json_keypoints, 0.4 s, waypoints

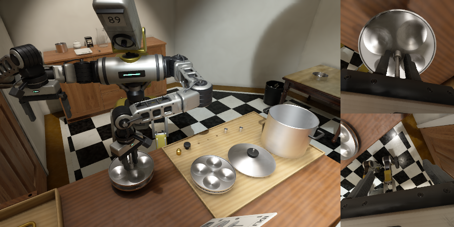R 340 -280 258, 0 0 -100, 0 -100 0, 110. L 434 -24 77, 0 0 -100, 70 -71 0, 32. Base. Camera 968 60 638, -83 11 -55, 14 99 -2
{"right": {"points": [339.7, -280.2, 378.4, 339.8, -215.1, 258.4, 339.8, -345.1, 258.3]}, "left": {"points": [433.7, -23.7, 197.2, 451.9, -42.2, 77.3, 415.5, -5.5, 77.2]}, "base": [0.0, 0.0, 0.000]}

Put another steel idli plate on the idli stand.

{"right": {"points": [339.5, -279.5, 378.0, 339.6, -214.4, 258.0, 339.6, -344.4, 257.9]}, "left": {"points": [447.9, 4.9, 217.2, 465.9, -13.9, 97.3, 429.5, 22.8, 97.2]}, "base": [-0.4, 0.0, 0.000]}
